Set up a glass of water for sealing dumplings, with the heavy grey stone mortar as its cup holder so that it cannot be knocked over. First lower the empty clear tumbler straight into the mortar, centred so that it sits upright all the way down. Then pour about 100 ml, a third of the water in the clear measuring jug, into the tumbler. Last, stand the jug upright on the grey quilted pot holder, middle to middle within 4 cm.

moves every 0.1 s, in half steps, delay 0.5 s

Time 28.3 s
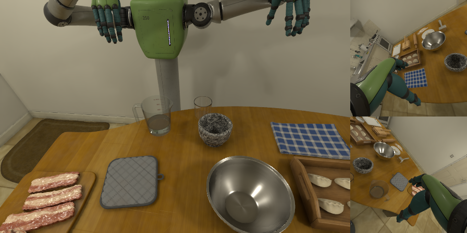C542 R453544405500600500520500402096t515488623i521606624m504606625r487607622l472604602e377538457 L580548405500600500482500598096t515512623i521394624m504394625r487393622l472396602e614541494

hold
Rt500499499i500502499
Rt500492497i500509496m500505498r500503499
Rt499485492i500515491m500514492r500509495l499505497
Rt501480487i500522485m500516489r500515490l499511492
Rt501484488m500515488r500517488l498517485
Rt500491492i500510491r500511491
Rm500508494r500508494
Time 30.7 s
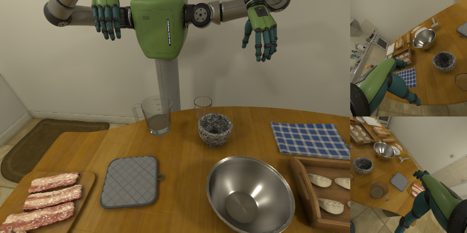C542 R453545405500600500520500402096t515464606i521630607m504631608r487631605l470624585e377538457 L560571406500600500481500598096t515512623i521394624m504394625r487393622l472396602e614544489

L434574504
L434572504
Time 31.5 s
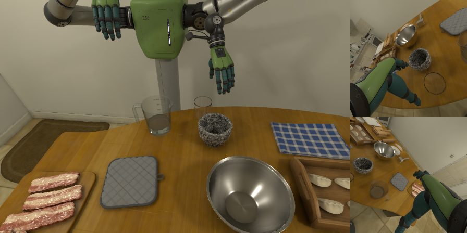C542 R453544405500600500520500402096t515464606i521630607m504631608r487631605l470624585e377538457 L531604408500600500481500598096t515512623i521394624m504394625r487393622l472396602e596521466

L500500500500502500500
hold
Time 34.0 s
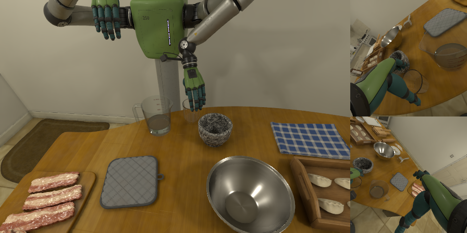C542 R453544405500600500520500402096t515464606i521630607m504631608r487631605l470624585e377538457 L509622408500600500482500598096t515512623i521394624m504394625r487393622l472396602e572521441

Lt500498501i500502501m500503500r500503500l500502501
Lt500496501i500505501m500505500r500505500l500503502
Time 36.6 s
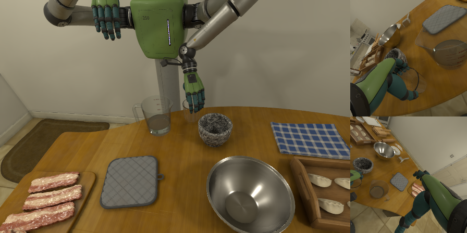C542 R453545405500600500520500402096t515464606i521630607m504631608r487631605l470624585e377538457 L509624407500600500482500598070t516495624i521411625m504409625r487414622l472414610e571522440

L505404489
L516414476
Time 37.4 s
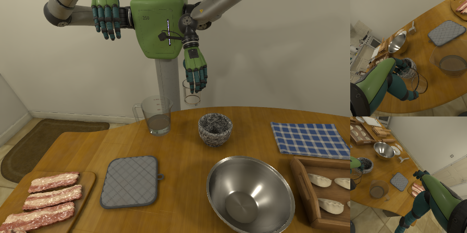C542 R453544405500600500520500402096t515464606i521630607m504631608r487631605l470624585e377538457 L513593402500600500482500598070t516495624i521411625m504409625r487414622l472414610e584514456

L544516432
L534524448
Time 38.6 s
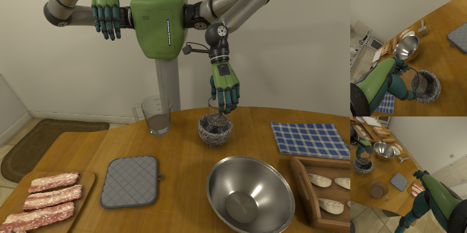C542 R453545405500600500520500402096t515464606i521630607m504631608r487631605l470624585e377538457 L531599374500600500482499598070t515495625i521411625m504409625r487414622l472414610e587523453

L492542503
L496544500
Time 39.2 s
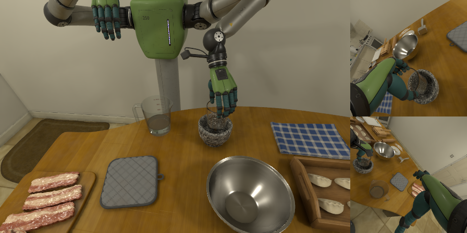C542 R453545405500600500520500402096t515464606i521630607m504631608r487631605l470624585e377538457 L529605374500600500481500598070t515495625i521411625m504409625r487414622l472414610e585524450

L500520500
L500514500
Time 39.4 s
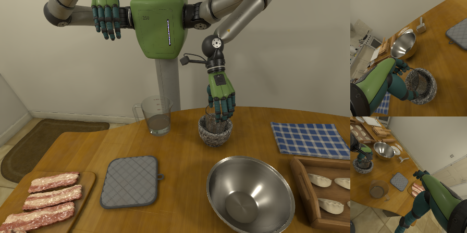C542 R453545405500600500520500402096t515464606i521630607m504631608r487631605l470624585e377538457 L529610374500600500481500598070t515495625i521411625m504409625r487414622l472414610e585526448

L500508500
L500504500
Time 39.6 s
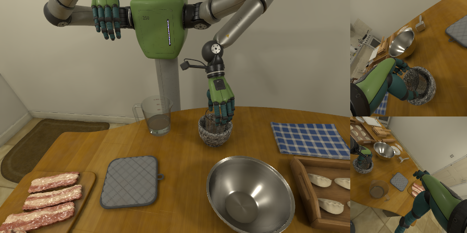C542 R453545405500600500520500402096t515464606i521630607m504631608r487631605l470624585e377538457 L529614374500600500481500598070t515495625i521411625m504409625r487414622l472414610e584527447

hold
hold
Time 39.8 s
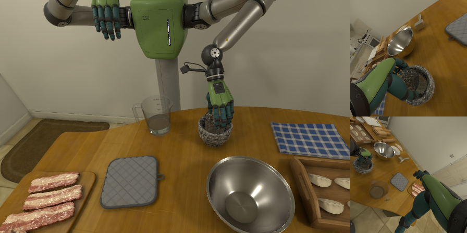C542 R453545405500600500520500402096t515464606i521630607m504631608r487631605l470624585e377538457 L529616374500600500481500598070t515495625i521411625m504409625r487414622l472414610e584528446

R497504501497502496500t500503503i500496503m500497503r500497503l501497504 L499502502t499483499i499510500m501505500r501502500
R495510502495504493500t500508507i500491507m500491507r500491507l502495506 Lt500494500i500503500m500502500r500501500
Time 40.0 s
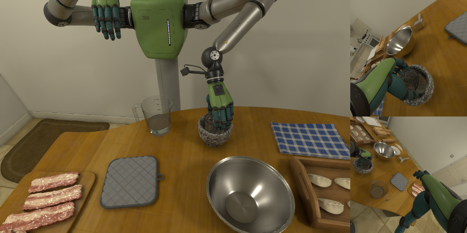C542 R453545405500600500520500402096t515464606i521630607m504631608r487631605l470624585e377538457 L529618374500600500481500598070t515495625i521411625m504409625r487414622l472414610e584529446

R490520502493508488500t500512510i500488510m500488510r500488510l502495505 Lt500501500i500499500m500499500r500499500
R488530503488512483500t500508507i500498501m500499500r500494505 Lt500501500i500499500m500499500r500499500l500498500
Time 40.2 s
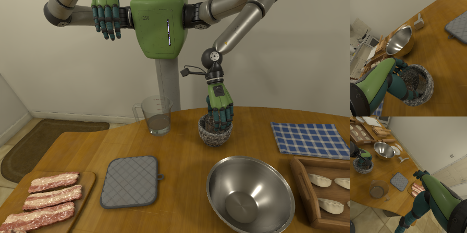C542 R453544405500600500520500402096t515464606i521630607m504631608r487631605l470624585e377538457 L529618374500600499481500598070t515495625i521411625m504409625r487414622l472414610e584529446

R482538505484514477500t500507504i500496501m500498500r500496503l500497503 L500496500t500502500i500498500m500498500r500498500
R480542506482516473500t500497498i500497502m500496502r500498501l500497503 L500488500t500502500i500498500m500498500r500497500l501499500
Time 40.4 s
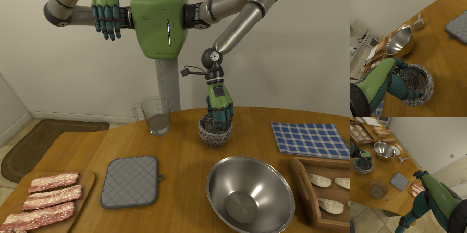C542 R453545405501600499519499402096t515464607i521629608m504630609r487630605l470623586e376538457 L529618374500600499481500598070t515495625i521411625m504409625r487414622l472414610e584529446

R482542505482516473500t500498498i500498502m500496503 L500474500t500506500i500494500m500495500r500493500l500494498
R482544505482516473500t500499499i500499502m500497503 L500462500t500510500i500489500m500490500r500486500l500487495
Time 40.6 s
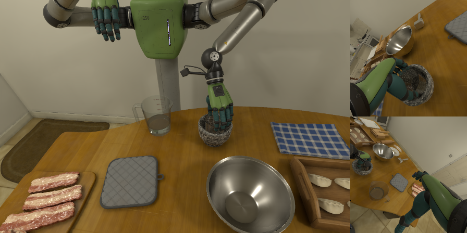C542 R452547405505600496517495401096t515471613i521622614m504623615r487623611l471619591e374541458 L529618374500600499481500598072t515497624i521410625m504408625r487413622l472414610e584529446

R480546506482516473500t500503502i500499501 L500446500i500491500m500492500r500487500
R480546506480516473500t500509504i500495502m500497501 L502434501l500492496
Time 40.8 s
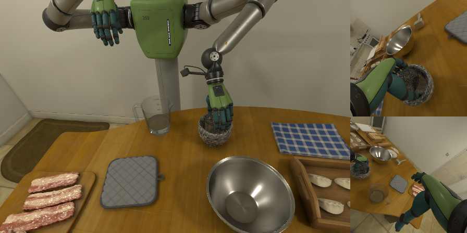C542 R450551406513599490511488401096t515475616i521621614m504623614r487620613l472617592e368546460 L529618374500600500481500598075t515498624i521409625m504407625r487412622l472412609e584529446

R482546505480518473500t500501501i500499501m500499501 L512426512t500501500
R487546505482518473500t500504502i500498502m500499501 L524428529t500501500
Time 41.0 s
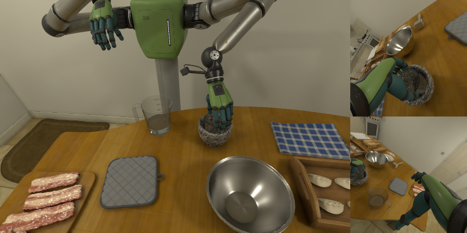C542 R448556406524595480501479402096t515474615i521618616m504619617r487619614l472615594e363552463 L529614374500600500481500598083t515502624i521404625m504404625r487407622l472408608e584528447

R488550506483518474500t500511504i500494503m500497501 L539442548
R490550506483518474500t500498499i500501499m500501500e485560531 L548462561
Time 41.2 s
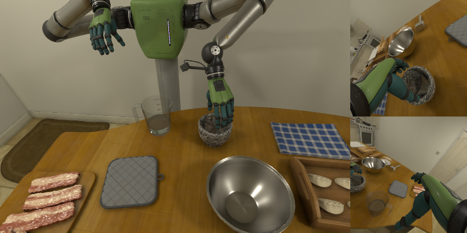C542 R447560406530592474495474404096t515475615i521618617m504618618r487619614l472615594e358559467 L529610374500600500481500598095t515508624i521398625m504398625r487399622l473402606e585525449

R495552506483520474500i500503498e494560526 L549480564
R499552506483522474500 L544486557
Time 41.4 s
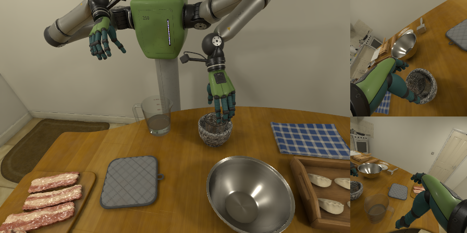C542 R445564406538585464485468407096t515479618i521615618m504617618r487619614l472615594e355566471 L530602375500600499481501598096t515508624i521397625m504398625r487397622l473400605e587523452

R504554506485522475500 L535490543
R510556507487524476500 L526494533
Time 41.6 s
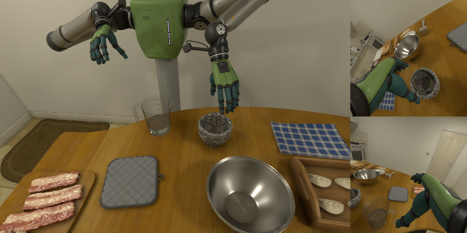C542 R444569406543579456476464410096t515482619i521614619m504616619r487619614l472615594e352573475 L534595380500600499481501598096t515509624i521397625m504398625r487397622l473400604e592522459

R514558507489526477500 L518496522
R521556508489526477500e547574494 L511498514
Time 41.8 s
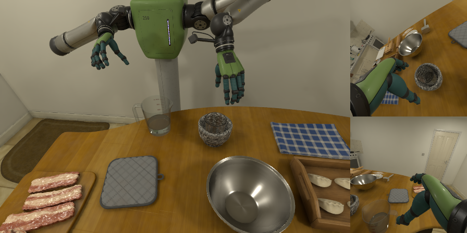C542 R443575407547571448465461415096t515480618i521616618m504617619r487619614l472615594e351580478 L540593387500600499481501598096t515509624i521397625m504398625r487397622l473399604e599526467

R528558507491528478500e558574490
R532560507493528477500e570576487 L501500503
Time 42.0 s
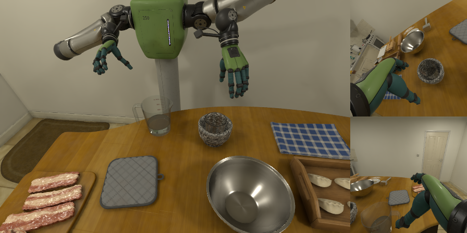C542 R444582407549562439452461422096t515477617i521617617m504618619r487619614l472615594e353588480 L544591393500600499481501598096t515509624i521397625m504398625r487397622l473399604e604530472

R539560506497530479500e581574488
R545562508499530479500e593572487 L500500500
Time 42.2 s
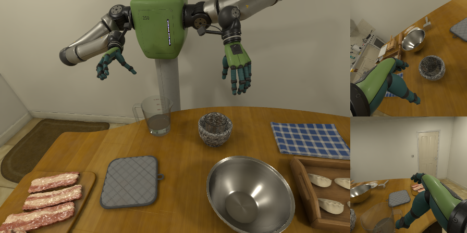C542 R445586408549557433444462427096t515477617i521617617m504618619r487619614l472615594e357597480 L546591395500600499481501598096t515509624i521397625m504398625r487397622l473399604e607533475

R551560509499530479500e597566491
R554560508501532480500e606570506
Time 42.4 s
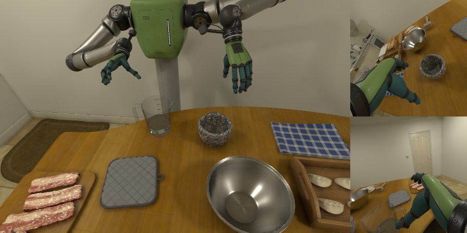C542 R448592409546550427433465434096t515477617i521617617m504618619r487619614l472615594e363605479 L546591396500600499481501598096t515509624i521397625m504398625r487397622l473399604e607534476

R554562508502532481500e614574521
R552560507502530481500e611566533
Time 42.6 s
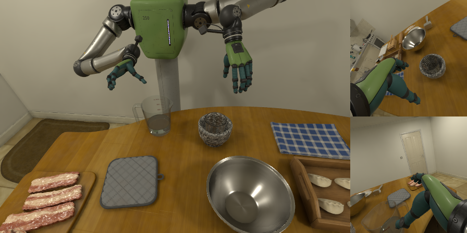C542 R451598409542545421424470442096t515477617i521617617m504618619r487619614l472615594e371613478 L546591396500600499481501598096t515509624i521397625m504398625r487397622l473399604e607534476

R549556508500528482500
R545550508500526482500
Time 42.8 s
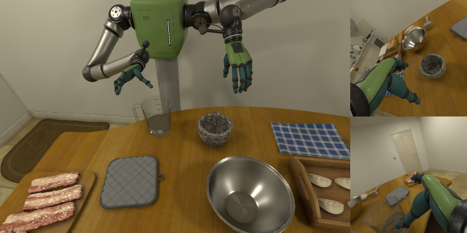C542 R457605410536542417416477452096t515477617i521617617m504618619r487619614l472615594e382620477 L546591396500600499481501598096t515509624i521397625m504398625r487397622l473399604e607534476

R537542507501520485500
R529532505501516489500
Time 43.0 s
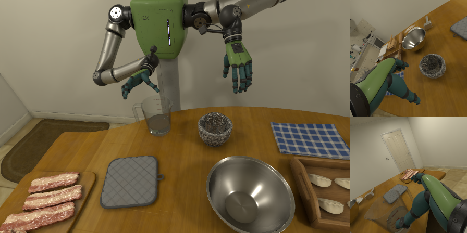C542 R462612410529540413409484462096t515477617i521617617m504618619r487619614l472615594e394628479 L546591396500600499481501598096t515509624i521397625m504398625r487397622l473399604e607534476

R519522502501512494500
R513514502502506496500
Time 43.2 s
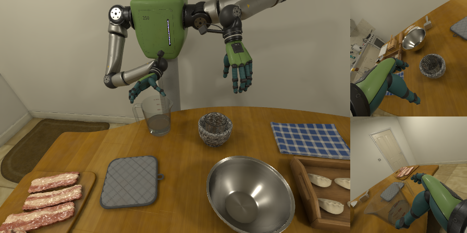C542 R467618411522538410404490473096t515477617i521617617m504618619r487619614l472615594e405634482 L546591396500600499481501598096t515509624i521397625m504398625r487397622l473399604e607534476

R504506500501502498500
hold
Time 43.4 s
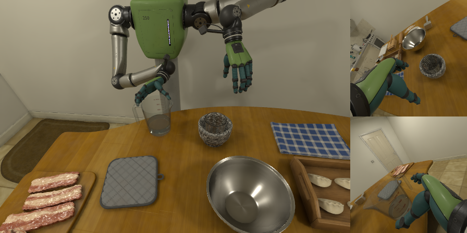C542 R471622412517537409402496481096t515477617i521617617m504618619r487619614l472615594e413636484 L546591396500600499481501598096t515509624i521397625m504398625r487397622l473399604e607534476

hold
R501500494
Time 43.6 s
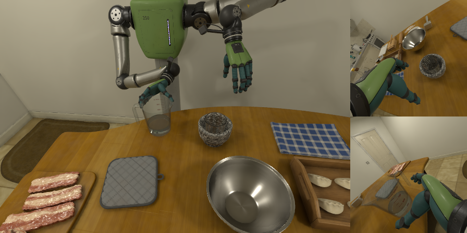C542 R473625412513537408401499485096t515477617i521617617m504618619r487619614l472615594e417637485 L546591396500600499481501598096t515509624i521397625m504398625r487397622l473399604e607534476

R500500487e501494489
R500500478501502498500e497484474
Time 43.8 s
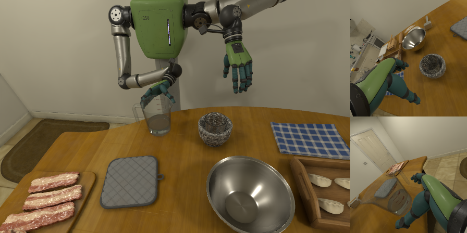C542 R474626412512537408401500487096t515477617i521617617m504618619r487619614l472615594e418637486 L546591396500600499481501598096t515509624i521397625m504398625r487397622l473399604e607534476

R500500467e494476462
R500500458e494470457
R498500453502502501500e494468457
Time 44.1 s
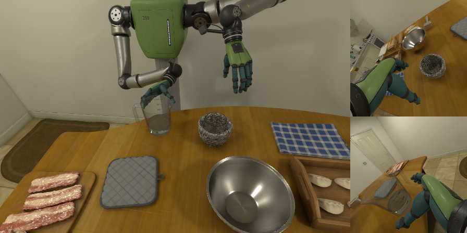C542 R474626412512537408401500486096t515477617i521617617m504618619r487619614l472615594e418637486 L546591396500600499481501598096t515509624i521397625m504398625r487397622l473399604e607534476

R497500454e494466457
R498500459e491468463
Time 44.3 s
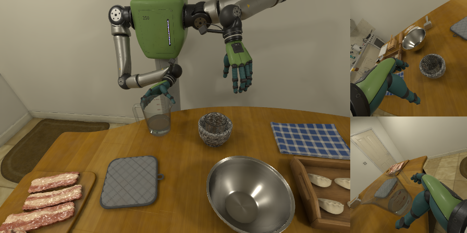C542 R474626410512537408401500487096t515477617i521617617m504618619r487619614l472615594e418636483 L546591396500600499481501598096t515509624i521397625m504398625r487397622l473399604e607534476

R497500465e494478475
R498500472e500488487
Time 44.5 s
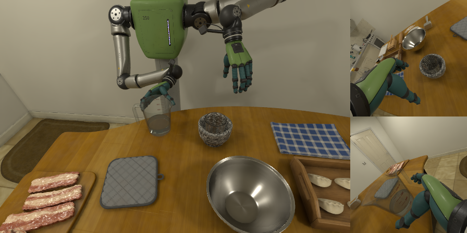C542 R474626406512537408401500487096t515477617i521617617m504618619r487619614l472615594e417632479 L546591396500600499481501598096t515509624i521397625m504398625r487397622l473399604e607534476

R500498482e499490488
R500500491e496490489
